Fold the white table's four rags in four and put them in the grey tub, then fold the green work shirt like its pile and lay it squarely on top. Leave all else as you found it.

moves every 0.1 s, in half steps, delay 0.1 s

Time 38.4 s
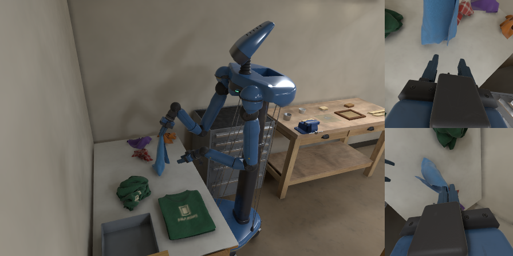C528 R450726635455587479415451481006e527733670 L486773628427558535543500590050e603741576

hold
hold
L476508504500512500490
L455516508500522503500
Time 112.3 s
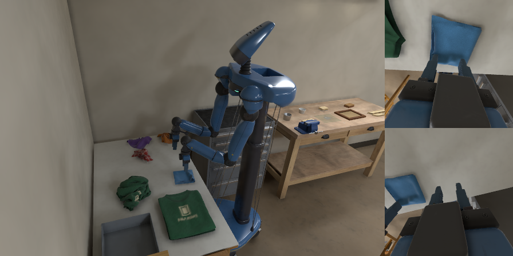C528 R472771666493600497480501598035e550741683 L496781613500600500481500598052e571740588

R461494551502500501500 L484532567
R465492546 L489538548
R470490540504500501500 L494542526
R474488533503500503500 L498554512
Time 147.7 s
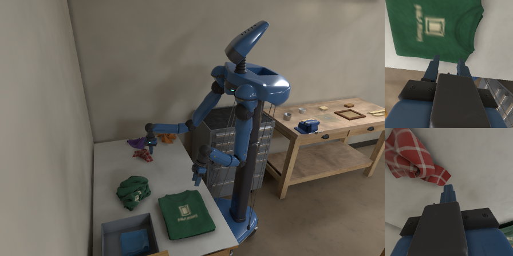C528 R427784661501600500600499491000e505726679 L514759548479597488475506597045e586742588

R478538505500502500540
R487540503500502500540
R497540500499500502531
R501544498
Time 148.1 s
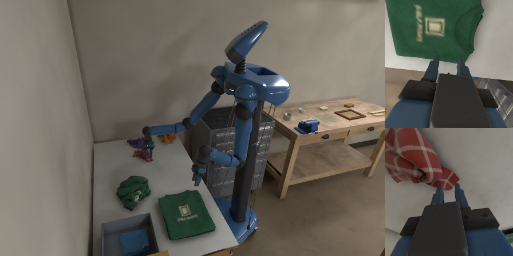C528 R422793662501600500600499491037e499722679 L513759548479597488475506597045e586742588

R500542500
R500526500502500501500
hold
hold
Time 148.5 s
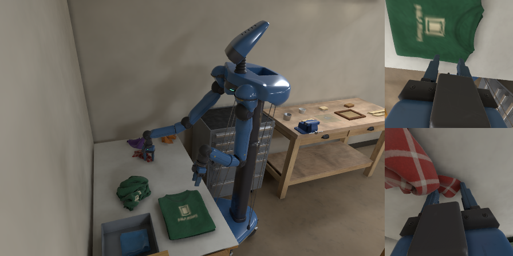C528 R422800662500600500600500491053e498721678 L513759548479597488475506597045e586742588

hold
hold
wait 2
R502502501498500499497
R502504501
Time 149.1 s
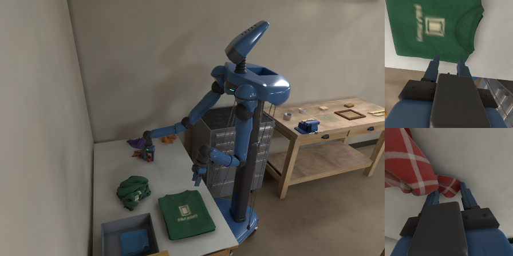C528 R422801662499600500600501491053e498721678 L514759548479597488475506597045e586742588

hold
R503506500
R503506500501500498497
hold
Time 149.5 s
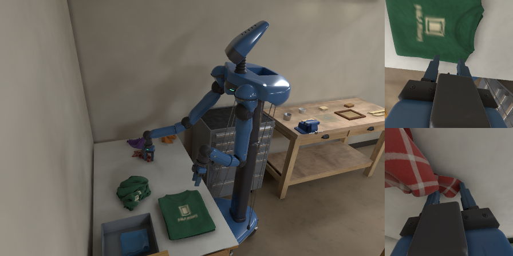C528 R422801662499600500600501491048e498721678 L514759548479597488475506597045e586742588

R504506501500500497497
hold
R504508501498500499497
hold
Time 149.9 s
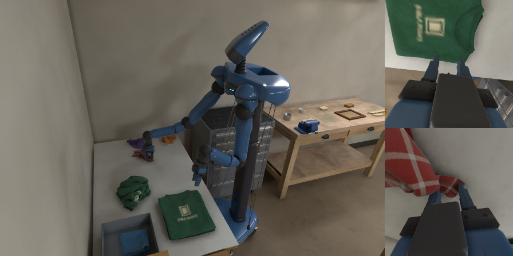C528 R422801662499600500600501491042e498721678 L514759548479597488475506597045e586742588

R506506499500500497497
hold
R504508501500500497497
hold
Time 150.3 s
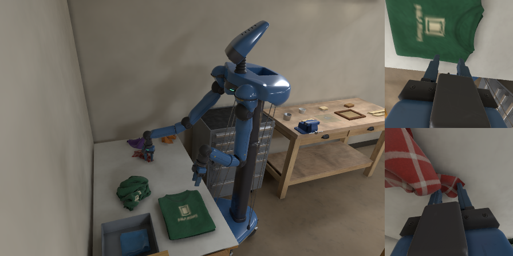C528 R422801662499600500600501491036e498721678 L514759548479597488475506597045e586742588

R506506499500500497497
hold
R504508501498500496497
hold
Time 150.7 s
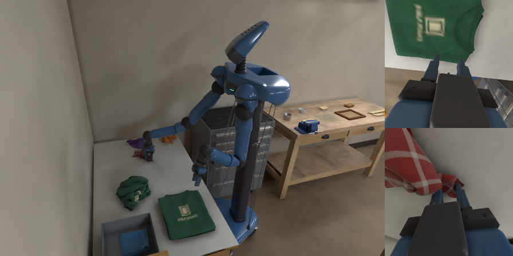C528 R422801662499600500600501491031e498721678 L514759548479597488475506597045e586742588

R506508502500500497497
hold
R506508499500500497497
hold
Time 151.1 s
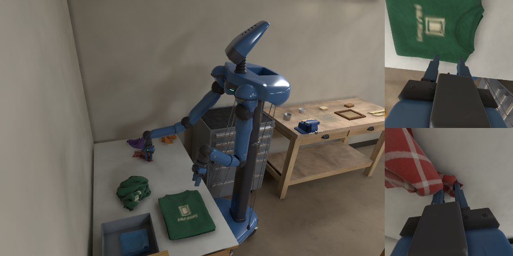C528 R422801662499600500600501491025e497720678 L514759548479597488475506597045e586742588

R504508501500500497497
hold
R506506502498502499497
hold
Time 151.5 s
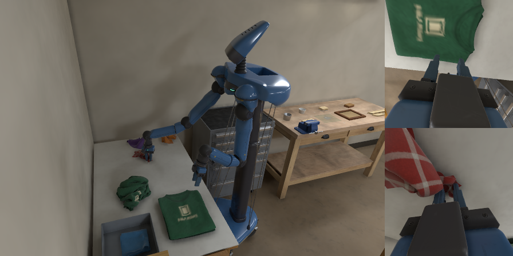C528 R422801662499600500600501491021e497720678 L514759548479597488475506597045e586742588

R504508501500500497497
hold
R504508501500500497497
hold
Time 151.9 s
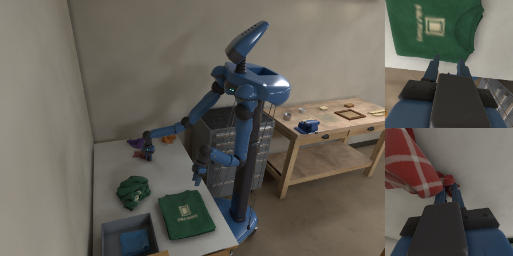C528 R422801662500600500600500491016e497720678 L514759548479597488475506597045e586742588

R504508501500500500497
R504506501
R504506501500500497497
R504508501
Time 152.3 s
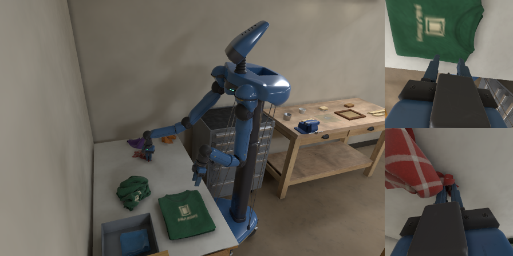C528 R422801662499600500600501491014e498721678 L514759548479597488475506597045e586742588

R504508501498500499497
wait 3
R503506503
hold
R503508500501500498497
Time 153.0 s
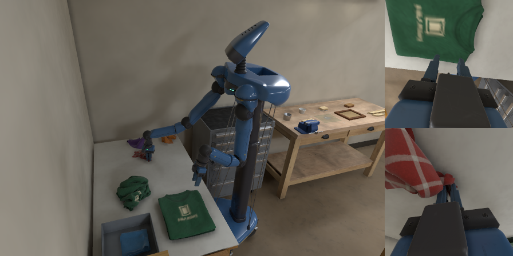C528 R422800662499600500600501491012e498721678 L514759548479597488475506597045e586742588

R503506500501500498507
hold
hold
R503508503498500499507
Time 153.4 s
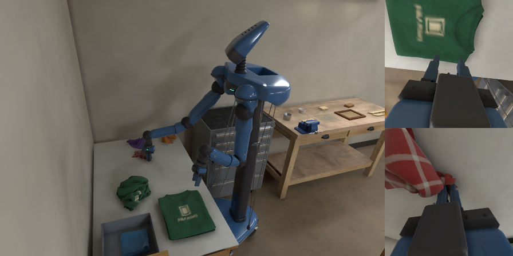C528 R422800662500600500600500491010e497720678 L514759548479597488475506597045e586742588

hold
R503506503
hold
hold
hold
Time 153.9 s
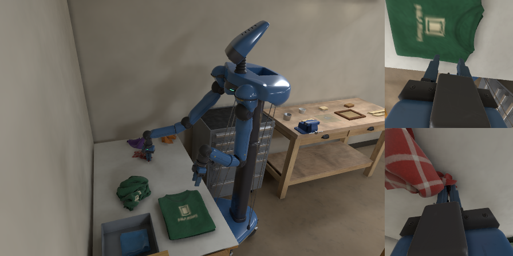C528 R422800662500600500600500491010e498721678 L514759548479597488475506597045e586742588

R503508503501500498490
hold
R503506500
hold
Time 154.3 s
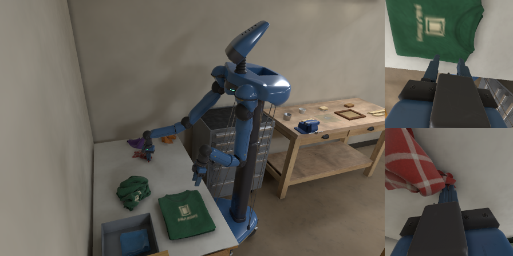C528 R422800662500600500600500491004e497720678 L514759548479597488475506597045e586742588

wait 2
R502502501 L499500502
R502476501 L494502513502508507500
R500444500 L489504527503516515500
R498426499 L488504534501520518500
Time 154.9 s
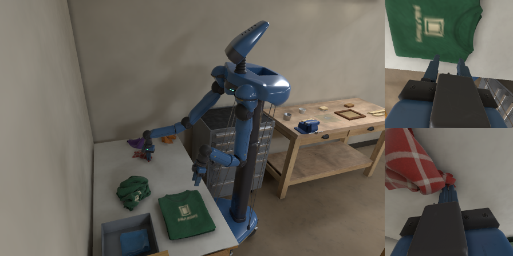C528 R422798662500600500600500491004e498721678 L513759549477597490477505597045e587742589

R501424498 L488504537501522518500
R501426498 L488504537503522518500
R501428498 L485504537503520518500
R498428499500500500500 L484504539502520520500
